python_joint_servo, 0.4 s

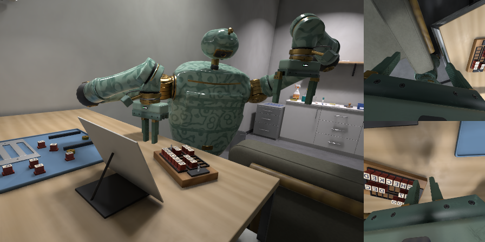R joints 90 67 -56 125 -136 137 47, 443 -300 77, 0 3 -100, -65 -76 -2, 25. L joints 143 32 -97 94 163 -123 105, 512 143 231, 0 0 -100, 0 -100 0, 110. Torso joints 164. Base. Camera 1079 -331 301, -95 20 -24, 19 98 6
right.servo_j([1.563, 1.166, -0.970, 2.184, -2.373, 2.386, 0.813])
right.gripper.move(0.025)
left.servo_j([2.488, 0.553, -1.700, 1.633, 2.853, -2.154, 1.840])
left.gripper.move(0.110)
torso.move(0.164)
base.move(0.000, 0.000, 0.000)

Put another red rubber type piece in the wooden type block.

right.servo_j([1.335, 1.510, -0.788, 2.141, -2.257, 2.237, 1.375])
